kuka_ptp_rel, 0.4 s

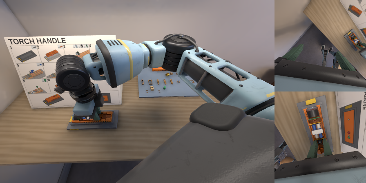R joints 124 18 -89 102 89 -91 26, 477 -27 48, 0 0 -100, 84 -54 0, 19. L joints 156 54 -91 103 114 -108 53, 469 289 265, 0 0 -100, 0 -100 0, 110. Torso joints 277. Base. Head -34 48. Camera 218 -44 416, 55 -38 -74, -56 -83 0

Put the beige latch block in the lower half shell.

R: PTP_REL {A1 1.96, A2 6.75, A3 2.87, A4 5.68, A5 2.94, A6 -2.93, A7 -1.42}
L: PTP_REL {A1 0.02, A2 -0.09, A3 0.00, A4 0.00, A5 0.02, A6 -0.01, A7 0.08}
